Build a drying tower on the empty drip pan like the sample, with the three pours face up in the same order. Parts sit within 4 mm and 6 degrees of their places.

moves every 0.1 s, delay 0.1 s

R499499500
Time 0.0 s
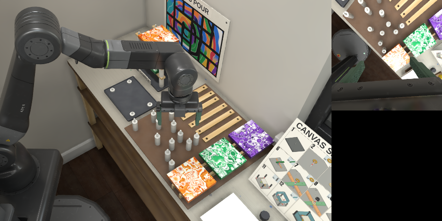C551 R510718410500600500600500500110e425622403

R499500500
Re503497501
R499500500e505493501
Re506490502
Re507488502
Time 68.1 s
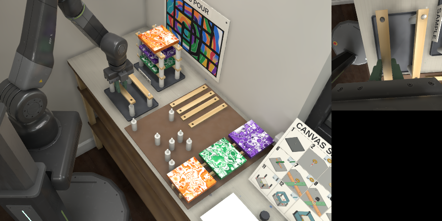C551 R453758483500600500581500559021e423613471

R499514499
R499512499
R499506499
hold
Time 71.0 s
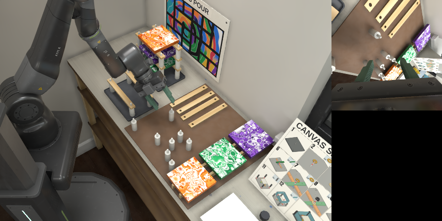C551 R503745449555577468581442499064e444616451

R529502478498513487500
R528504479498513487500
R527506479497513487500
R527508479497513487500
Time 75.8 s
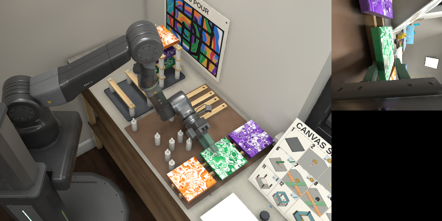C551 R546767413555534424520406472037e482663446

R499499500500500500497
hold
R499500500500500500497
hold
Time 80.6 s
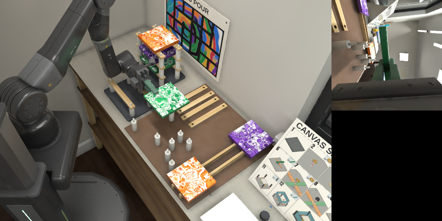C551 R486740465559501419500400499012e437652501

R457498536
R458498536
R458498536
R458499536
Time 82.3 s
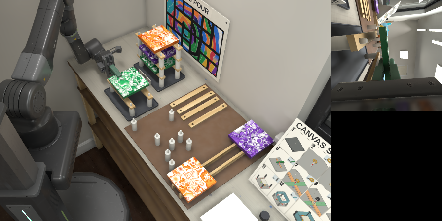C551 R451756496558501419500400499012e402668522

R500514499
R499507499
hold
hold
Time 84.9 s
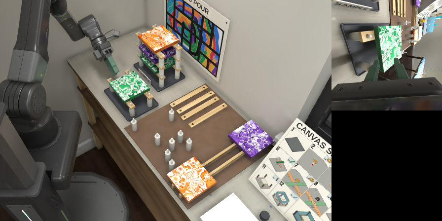C551 R447751500545563437537423448035e401632502

R514497463514500510500
R514498462515500510500
R514499461515500511500
R515499461514500511500
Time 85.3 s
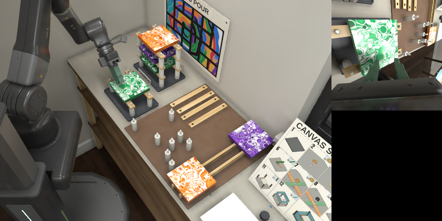C551 R454751483533582454548443433035e411618485

R514498461514500510500
R514498461515500510500
R514499461515500510500
R514501463514499510500
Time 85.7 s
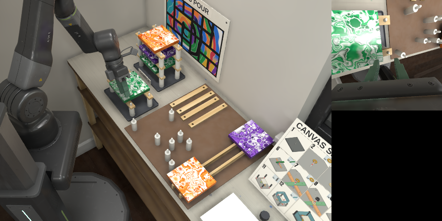C551 R461751466519595474555468423035e421610466

R513507464514499510500
R512513466514500510500
R511519470512500509500
R508523476510499507500
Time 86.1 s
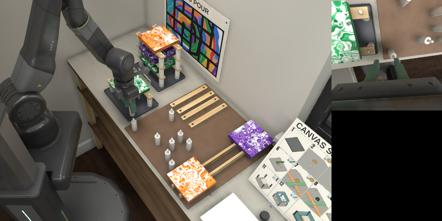C551 R466756451504600495558493419035e434610454

R504523487506499504500
R500520496
R498512500
hold
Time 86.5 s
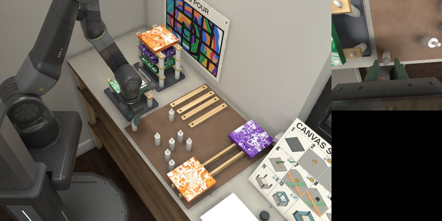C551 R468765448500600500559500419035e444617454

hold
hold
R499509500
R499519500
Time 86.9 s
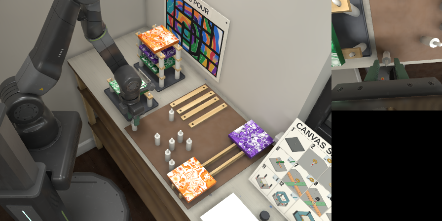C551 R467766448500600500559500419035e445618454

R499519500
R499512500
R498506500
hold
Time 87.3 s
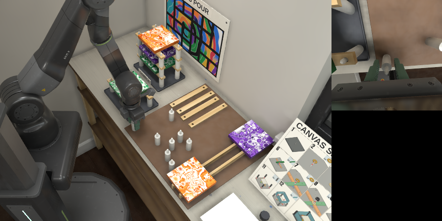C551 R467772448500600500559500419035e450623457

hold
hold
R500499499500500500465
hold
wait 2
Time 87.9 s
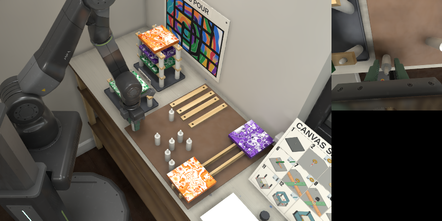C551 R467772448500600500559500419032e450623457

hold
R499500500
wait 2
R499484501
R498467504
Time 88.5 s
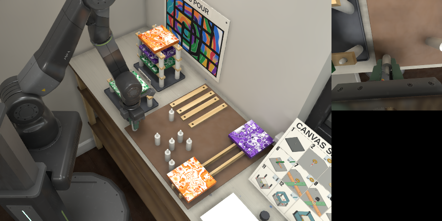C551 R467772448500600500559500419020e448621456

R496458514
R495457525
R495458533
R494461537
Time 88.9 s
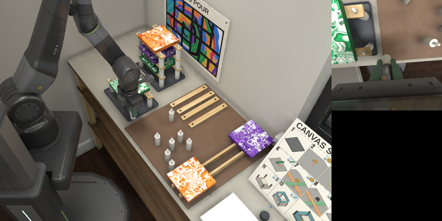C551 R466754456501600500559499419020e429607452

R493468543
R492475548
R492483552
R491488553
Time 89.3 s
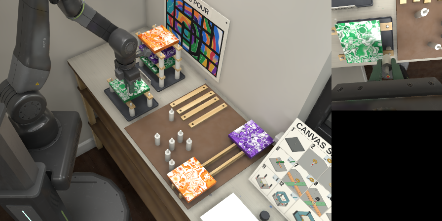C551 R463740476501600499559499419020e417604455

R491493554
R491498554
R491505552
R492510549
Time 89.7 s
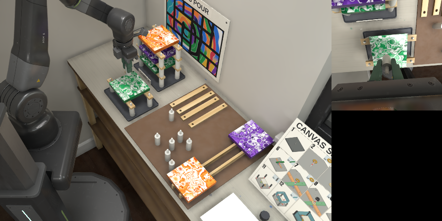C551 R460738500501600499559499419020e415607466

R494511537
R495509524
R497504511
hold
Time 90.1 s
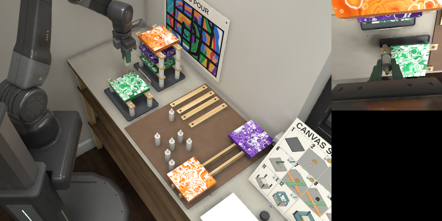C551 R457743514500600499559499419020e415612475

hold
hold
hold
R500512499
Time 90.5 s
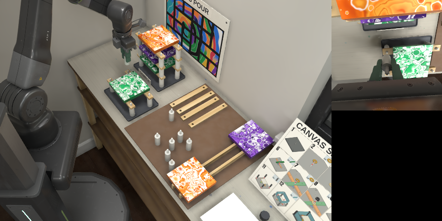C551 R457743515500600500559500419020e415612474

R500524498
R499525498
R499520499
R499515499
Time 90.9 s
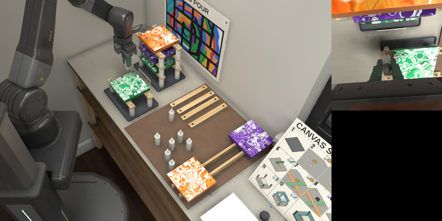C551 R457752514500600500559500419020e419617480

R499511499
R499505498
hold
R499501499
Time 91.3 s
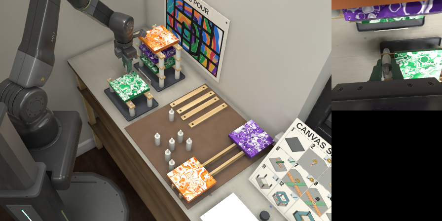C551 R457756514500600500559500419020e420619482

hold
R499501499500500500516
hold
hold
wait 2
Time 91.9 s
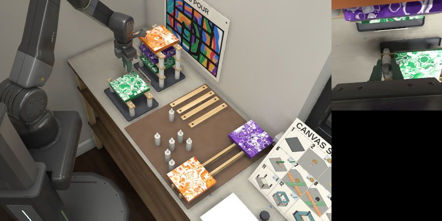C551 R457756514501600500559500419030e420619482

hold
hold
hold
R499500499
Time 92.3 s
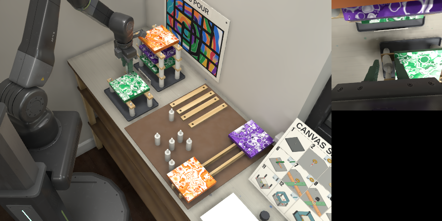C551 R457756514500600500559500419036e420619482

hold
R499499498
hold
hold
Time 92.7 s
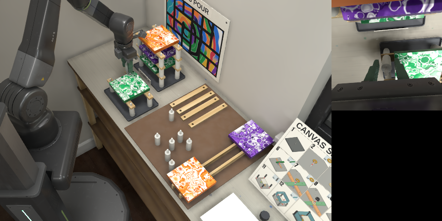C551 R457757514500600500559500419036e420619482

hold
R499482499
R499465499
R501453496
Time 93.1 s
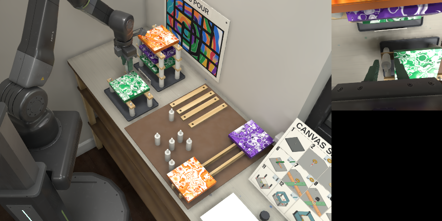C551 R457749514500600500559500419036e417615478

R505452492
R512463485
R519478478
R527493469
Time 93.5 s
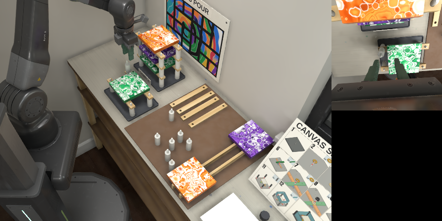C551 R463733508500600500559500419036e415607466

R533503462
R536507458
R536507458
R535507459
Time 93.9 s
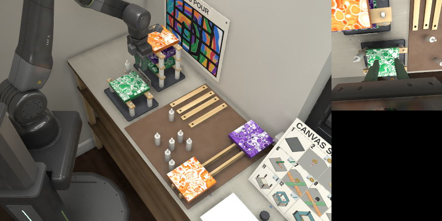C551 R478736491500600500559500419036e424608460

R535507460
R534512460
R533518461
R530526465
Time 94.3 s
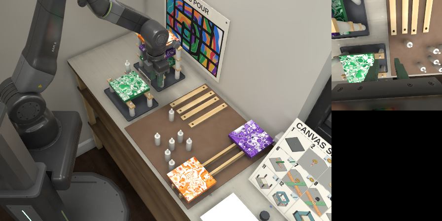C551 R494741473500600500559500419036e436612455

R527534470
R522540474
R517540479
R509533488
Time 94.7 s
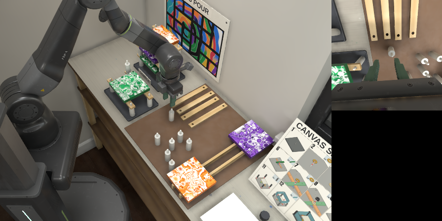C551 R504758461500600500559500419036e452623454

R503524496
R500512499
R499503500
hold
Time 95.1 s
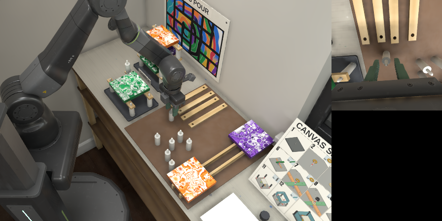C551 R505765460500600500559500419036e456627455

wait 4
R499499501
hold
hold
hold
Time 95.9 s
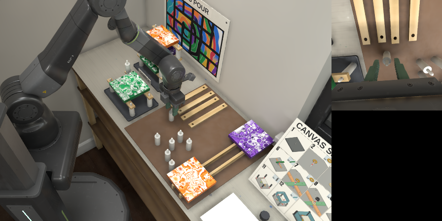C551 R505765461500600500559500419036e456627455

R499509500
R499519500
R499519500
R499512500
R499506499
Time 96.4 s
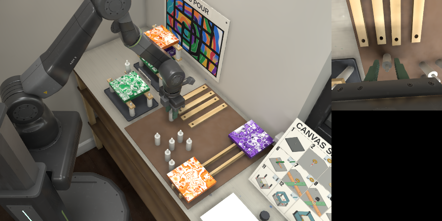C551 R506771461500600500559500419036e460632457

hold
hold
R499499500
R499499500500500500464
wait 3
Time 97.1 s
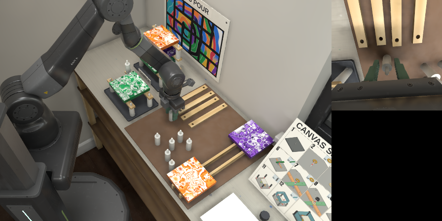C551 R505772461500600500559500419036e460633457

hold
hold
hold
hold
R498485500
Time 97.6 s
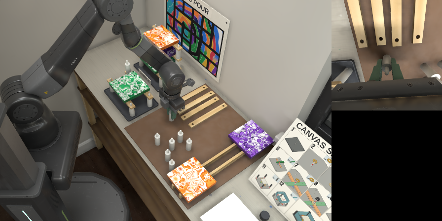C551 R506772461500600500559500419020e460633457

R496471502
R487466507
R477468513
R469468519
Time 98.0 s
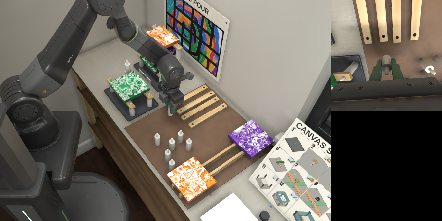C551 R502761463500600500559500419020e450622456

R464469522
R460474523
R458480524
R457485526
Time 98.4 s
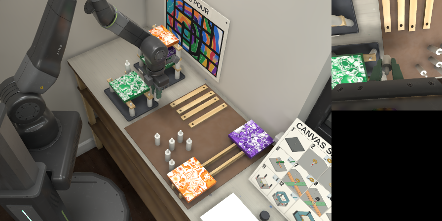C551 R486749473501600500559499419020e434612458

R456487527
R455489527
R455490526
R455492526
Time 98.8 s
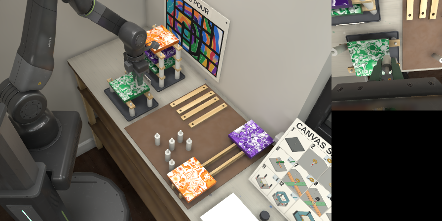C551 R466743485501600500559499419020e420607461

R455495527501500501500
R456499527
R458501525
R467502519
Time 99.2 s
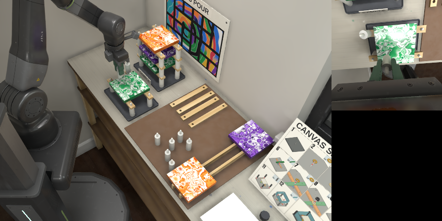C551 R447742497500600500559500419020e408605465

R478502512
R490502506
hold
hold
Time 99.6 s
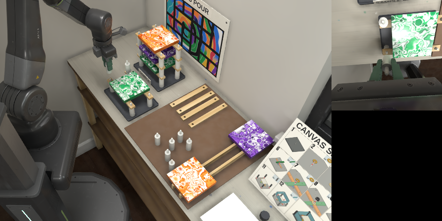C551 R439743502500600500559500419020e405605467

hold
R499499499
hold
R499506499
R499518499
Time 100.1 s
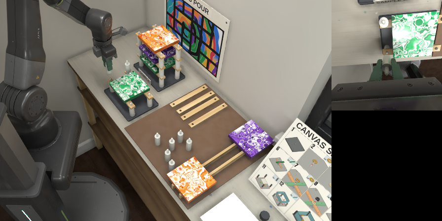C551 R439744501500600500559500419020e406606468

R499524499
R499523499
R499518499
R499514499
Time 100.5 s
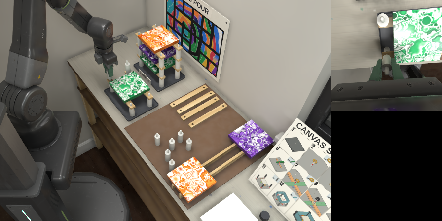C551 R439754501500600500559500419020e409611476

R499509499
hold
hold
R499501499500500500515
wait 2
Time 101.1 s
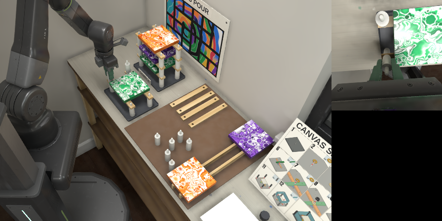C551 R439756501500600500559500419020e410612478

hold
hold
hold
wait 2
R500482500
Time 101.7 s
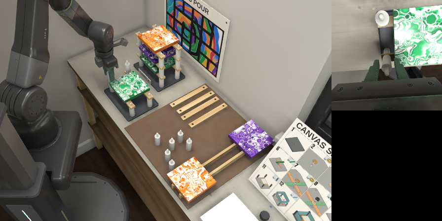C551 R439756501500600500559500419035e410613478

R500464499
R502453495
R505452491
R511465483
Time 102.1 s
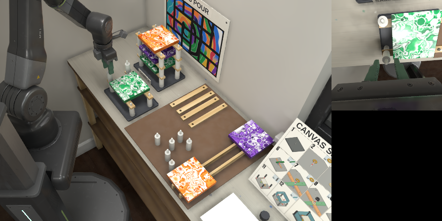C551 R440741500500600500559500419035e404603462

R517481475
R525497467
R529508460
R531513456
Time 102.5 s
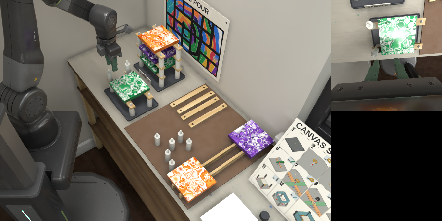C551 R449734488500600500559501419035e408600454

R532513456
R531513456
R531513456
R532513456
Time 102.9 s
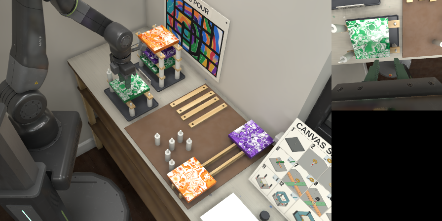C551 R463740469499600501559501419035e420603450

R532513456
R532513456
R532513456
R531514456
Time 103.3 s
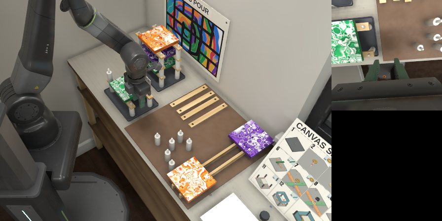C551 R477746450499600501559501419035e434607444

R530517458
R525527465
R520535473
R511533485
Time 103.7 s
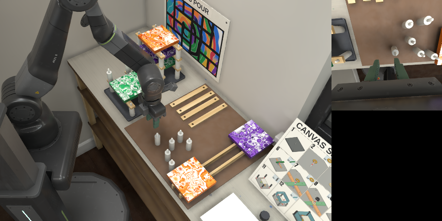C551 R489756433499600501559501419035e450616438

R503525495
R500512500
R499503500
R499500500
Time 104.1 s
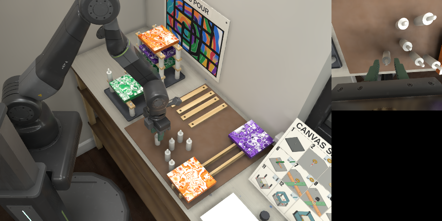C551 R491765430500600500559500419035e455621438

hold
hold
hold
R499509501
R499518501
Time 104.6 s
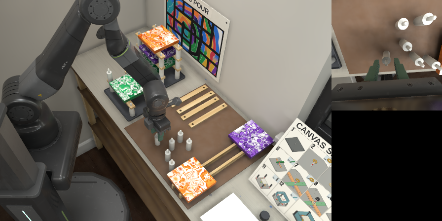C551 R491765430500600500559500419035e457622438

R500518501
R499513500
R499506500
hold
